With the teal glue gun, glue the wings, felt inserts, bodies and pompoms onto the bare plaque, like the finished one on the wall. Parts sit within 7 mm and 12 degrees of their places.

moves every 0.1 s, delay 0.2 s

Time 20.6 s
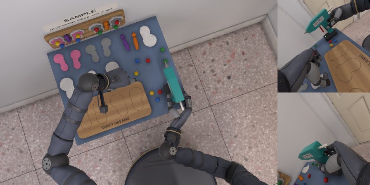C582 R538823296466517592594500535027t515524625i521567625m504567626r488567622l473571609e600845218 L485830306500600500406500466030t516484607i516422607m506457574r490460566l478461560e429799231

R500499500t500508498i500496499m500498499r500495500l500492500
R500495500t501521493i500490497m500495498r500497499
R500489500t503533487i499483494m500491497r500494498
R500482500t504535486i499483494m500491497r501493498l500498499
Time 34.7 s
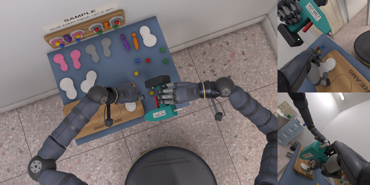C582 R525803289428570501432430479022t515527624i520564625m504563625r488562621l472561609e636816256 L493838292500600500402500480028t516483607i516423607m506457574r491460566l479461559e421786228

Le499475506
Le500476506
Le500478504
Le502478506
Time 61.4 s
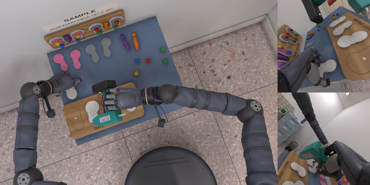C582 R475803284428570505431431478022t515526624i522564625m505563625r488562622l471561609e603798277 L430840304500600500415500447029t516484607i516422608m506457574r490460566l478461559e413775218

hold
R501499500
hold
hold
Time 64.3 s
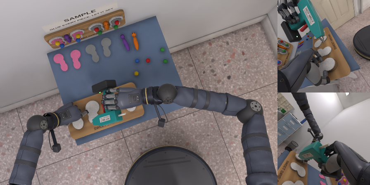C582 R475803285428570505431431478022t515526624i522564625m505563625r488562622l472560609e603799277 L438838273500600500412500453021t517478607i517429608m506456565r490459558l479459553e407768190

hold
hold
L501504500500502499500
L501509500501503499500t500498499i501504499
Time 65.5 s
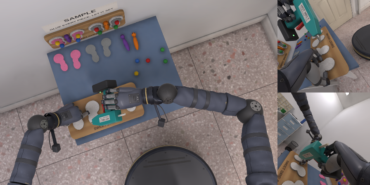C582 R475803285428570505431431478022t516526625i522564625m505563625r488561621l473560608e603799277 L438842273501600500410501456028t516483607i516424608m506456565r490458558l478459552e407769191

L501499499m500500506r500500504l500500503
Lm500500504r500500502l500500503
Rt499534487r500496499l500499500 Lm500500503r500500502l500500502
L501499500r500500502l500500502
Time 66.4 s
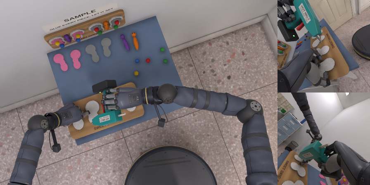C582 R475803285428570505431431478022t516526625i522564625m505563625r488562622l472560609e603799277 L439841273500600500410501456028t516483607i516423608m506457574r490458564l478460558e407769191

R477505513 L495484519500504500500r500501501
R477509510 L492488530500506500500i501505500
R478511508500499500500 L491493534500507500500
R479512504e475503494 L494497526500506501500
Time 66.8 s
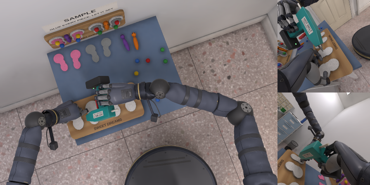C582 R466806290429570504431431477022t516526625i522564625m505563625r488562622l472560609e590802274 L437835278501600500409501459021t517479607i517428608m506457574r490460566l478461559e407770197

R480515500e479501495 L497499512500503501500t499503499i500502499
R486512498501500501500e486500497 L503496503t499499499i500504499m500500498r500500498l501500498
R494505497 L510489501t500500499i500501500m500499500r499500500l501500500
L512487502t500496499i500502499m500500498r500500499l501500499e500495502
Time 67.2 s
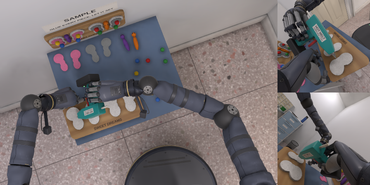C582 R457812292429570503431431476022t516526625i522564625m505563625r488562622l472560609e581803272 L435834287500600500406500466020t517479606i517430607m506457574r490460566l478461559e409771205

L510490501t501499501i500496501m500500501r500500501l500500501e500495502
L507494501t500500501i499495501l500500501e500497501
Li499494501r500500501
Li499494501
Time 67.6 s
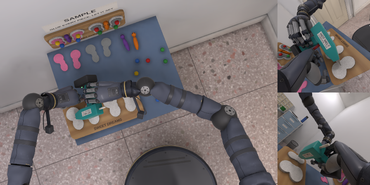C582 R457812291428569503432431476022t516526625i522564625m505563625r488562622l472560609e581803272 L438830288500600500406500465016t517476606i517433607m506457573r490460565l479461559e409769206

L504497500
Li499494500
R506495500e506495505 L501498499
R518485504e520486512 L494502498
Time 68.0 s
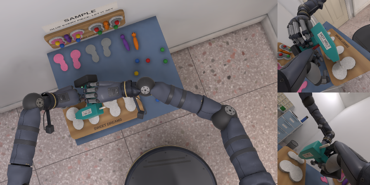C582 R457812292428569503432431476022t516526625i522564625m505563625r488562622l472560609e581803272 L438830288500600500406500465018t517477607i517431608m506457574r490460566l479461560e409769206

R531479508e532483514 L489503507503500501500
R541478513 L487503524508499503500i500501500
R544484516501501500500 L489502536512498505500i500503500
R542490516 L489501540513498506500i500504500
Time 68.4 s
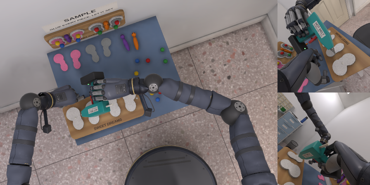C582 R466806294428570504432431476022t516526625i522564625m505563625r488562622l472560609e589798276 L434831291499600503406501465021t517477607i516426608m506457574r490460566l479461560e409770206

R530495512 L488501541513498505500
R514497505 L488501540513498505500i500501500e507503520
Re502498501 L487503540514497506500e508503519
L488506539514497506500
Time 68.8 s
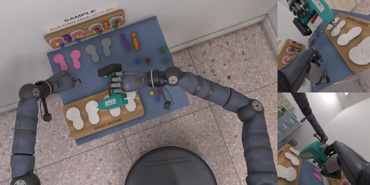C582 R481803300428570505431431476022t516526625i522564625m505563625r488562622l472560609e604798277 L428832311491597524407500462019t517477607i517430608m506457574r490460566l479461560e412772217

L490513533513498506500
L493520525513498506500
L496517515510498505500
L498508505
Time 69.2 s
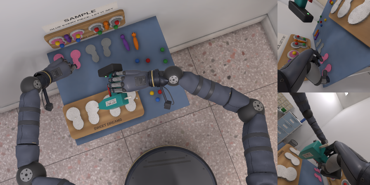C582 R481803300428570504431431476022t516526625i522564625m505563625r488562622l472560609e604797277 L423837327481589541409500459019t516477607i517429608m506457574r490460566l479461560e416777223

L500501500502500501500
hold
hold
hold
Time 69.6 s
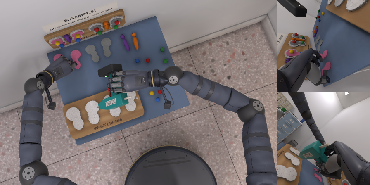C582 R481803300428570504431431476022t516526625i522564625m505563625r488562622l472560609e604797277 L423839328479587545409500458019t516477607i517429608m506457574r490460566l479461560e416779223

hold
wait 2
L498504506
L495509512
R501499499 L496510514
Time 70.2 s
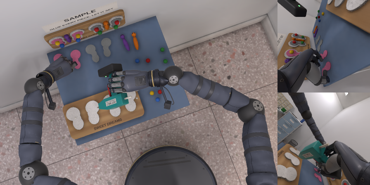C582 R481803300428570504431431476022t516526625i522564625m505563625r488562622l472560609e604797277 L423839329479587545409500458019t516477607i517429608m506457574r490460566l479461560e416779223

L496507512t501496500i501504500
L498504507i501505500
Lt501496500i501505500
L500500500t500497500i500505500
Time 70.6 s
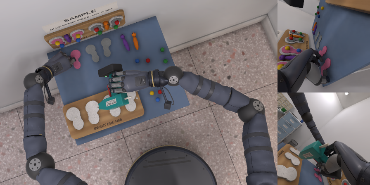C582 R481803300428570504431431476022t516526625i522564625m505563625r488562622l472560609e604797277 L420844334479587545409500458015t517474607i517432608m506457574r490460566l479461560e421782230

Li500505500
Lt500498500i500505500
L501499499t500497500i500505500
Lt500500499i500501499
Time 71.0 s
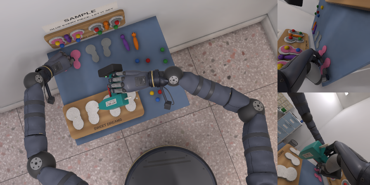C582 R481803300429570504431431476022t516526625i522564625m505563625r488562622l472560609e604797277 L420844335479587545409500458009t517472607i518438608m506457574r490460566l479461560e421782230

Rt498534487i498484494r500495498 Lt501498498i501503498m500500498r500500498l500500498
Lt501497497m500500497r500500497l501500497
L502496496t501496498i501505498m500500497
L504492490m500500497r500500497l501499497
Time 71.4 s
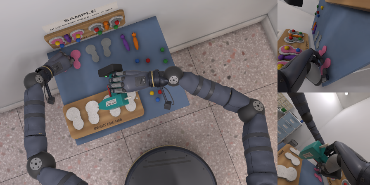C582 R481803300429570504431431476022t516526625i521564625m505563625r488561622l472560609e604797277 L420844334479587545409500458009t518472607i518438608m506457573r490460565l479461559e421782230

L505488485m500500497r500500497
L506486482t499497498m500500497l500500498e487488480
L506482482m500500497r500500497l500500498e487484481
Rm500492496r501495498l499499500 L506478482500501499500
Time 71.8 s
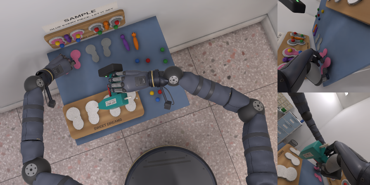C582 R481803300428570504431431476022t516526625i520564625m504563625r487561622l472560609e604797277 L422839329479587545409500458008t518471607i518437609m506457569r490460561l479460555e416779223

L509483470500502499500t499498499m500500497r500499498l500499498
L512491456500502500500
R500498499 L514497449500502500500
L515499448m500499499r499499499l500499499
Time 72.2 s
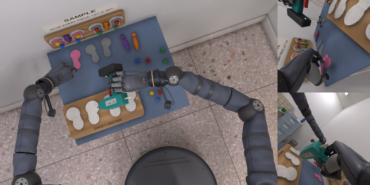C582 R481803300428570504431431476022t516526625i520564625m504563625r488561621l471559609e604797277 L426833316480586546408500460008t517470607i518437609m506456565r490459559l479460553e410773210

L515500449499502499500
L515500450
L515501449500502500500
L515503450500502500500
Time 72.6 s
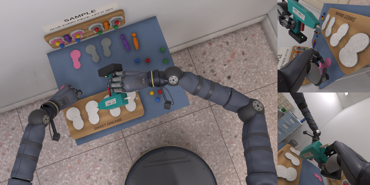C582 R481803300428570504431431476022t516526625i520564625m504563625r488561621l471559609e604797277 L433833294481587546407500462009t517471607i518437609m506456564r490458558l478459552e407769189

L512507459
L509510471500502500500
L505508485
Rt497534487r500496499l501500500
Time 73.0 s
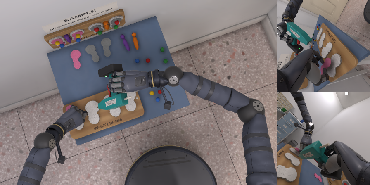C582 R481803300428570504431431476022t516526625i520564625m504563625r488561621l471559609e604797277 L438835277482586547407500464009t517471607i518437609m506456564r490458558l478459552e407765177

L500500499499500499500
L500499500
hold
hold
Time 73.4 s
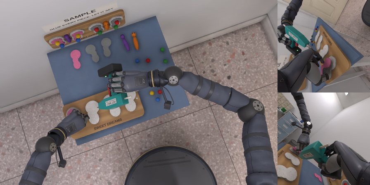C582 R481803300428570504431431476022t515526625i520564625m504563625r487562622l472560609e604797277 L438836274483587547406500465009t517471607i518437609m506456564r490458558l478459552e407764174

hold
L500505500500501501500
L500510500i501505498
L500508500t500499499i500502499
L500503500t500501500i500499500
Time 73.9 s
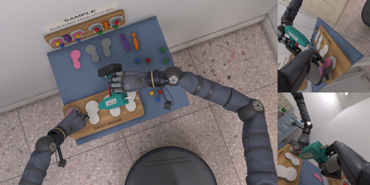C582 R481803300428570504431431476022t515526625i520564625m504563625r487562622l472560609e604797277 L438838275483587547406500466009t517471607i518437609m506456564r490458558l478459552e407764176

L501501499t500503500i500498500
Lt500504500i500496500
Lt499506501i499493500m500500501r500500501l500500501
Rr501494498l499499500 Lt499503500m500501505r500500502l500500503
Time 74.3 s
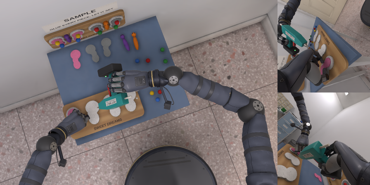C582 R481803300428570504431431476022t515526625i520564625m504563625r487562622l472560609e604797277 L438839275483587547406500466011t517472607i518436609m506456564r490458558l478459552e407765176

L500499500t500501499i500497499m500501507r501503504
L500498500i500499499m500501507r500501506l501502505
R499502498 L500492500i500500499m500500505l501502503
R498505497 L500486501t500501500i500499500r500499503l500501502
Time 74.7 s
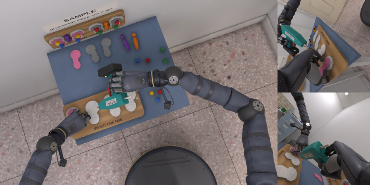C582 R481803300429570504431431476022t515526625i520564625m504563625r488561622l471560609e604797277 L438839275483587547406500466017t517476607i517430608m506457570r490460561l478459555e407765176

R497507496 L502488510495500498500r500500502l500500502
R496507497 L504494520489500496500m500500501
R496507498 L505497526487500495500
R496507499 L505498526487500495500
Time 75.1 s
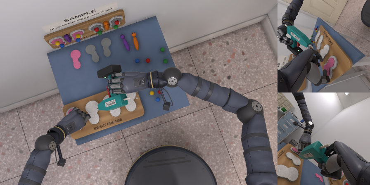C582 R479805298428570504431431476022t515526625i520564625m504563625r488561622l471560609e602799276 L439835277484589542406500466018t517477606i517430608m506457574r490460565l478460558e407766181

R495506497 L507497524487500496500e501506540
R495506496 L510497523487500496500l501501501e504503540
R495506497 L514496520488500496500e506505538
R495506498 L519499515487500496500
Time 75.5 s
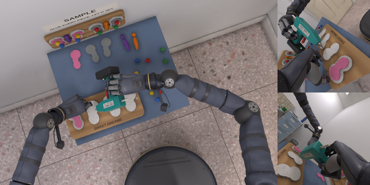C582 R477809298428570504431431476022t515526625i520564625m504563625r488561622l471560609e600801275 L442835288491597524406500466019t517477606i517429608m506457574r490460566l478460559e407770198

R495505498 L522499510487500495500
R495505498t499534487i501484495r500495498l501500500 L522498507488500495500
L520493504
R499500499 L516488503498500500500
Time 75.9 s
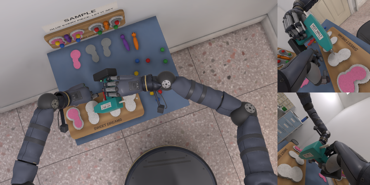C582 R474812297428570504431431476022t515526625i520564625m504563625r488561622l471560609e598803274 L450834293499600504406500466019t517477606i517429608m506457574r490460566l479461560e411772212

L511489501
Ri499486495m500493497l500498499 L508492500i499499500
hold
Li499497500
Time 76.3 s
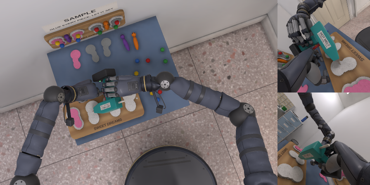C582 R474813297428570505431431477022t515526625i522563625m504563625r487561622l472561609e598803274 L455831294499600500406499465018t517477606i517431608m506457574r490460566l479461560e411772214

R499500498
Li499496500
hold
R500499499 L502498500i499495500
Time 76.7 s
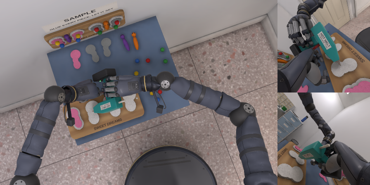C582 R474812297428570505431431476022t515526625i521563625m504563625r487561622l471560609e598803274 L456831294500600499406499465017t517477606i517432607m506457574r490460566l479461560e411772214

R509491501 L496501499
R520483504e518489506 L490503500502500500500
R528481508e525489505 L486503515506500502500
R532482510e526492502 L483503531510500504500i500502500
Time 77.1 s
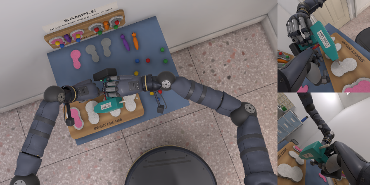C582 R476811298428570505431431476022t515526625i521564625m504563625r487561622l471560609e600802275 L455831294500600500406500466019t517477606i517429608m506457574r490460566l479461560e411772214

R533488512499500500500e525495500 L482502541513500505500
R533491513e524497498 L482501544514500505500
R533494513e523500496 L482501544513500505500i500501500
R531495512e520500496 L481501544513500506500
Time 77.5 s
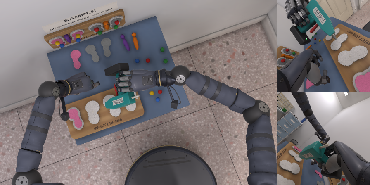C582 R491804303429570504431431477022t515526625i521564625m504563625r487561622l471560609e613798276 L447832309495599515406500466019t517477606i517429608m506457574r490460566l479461560e414774221

R519498507 L481504544514500506500
R506499502 L482509541514500505500e514509521
R500499500 L486517531514500505500
L490520520513500505500
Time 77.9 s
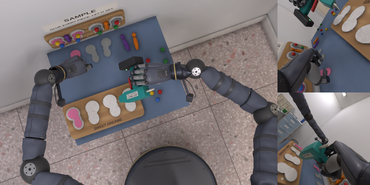C582 R501803307428570504431431477022t515526625i521564625m504563625r487561622l471560609e619799275 L438834329488593534406500466019t517477606i517429608m506457574r490460566l479461560e420777231

L495513509508500503500
L499504503
hold
hold
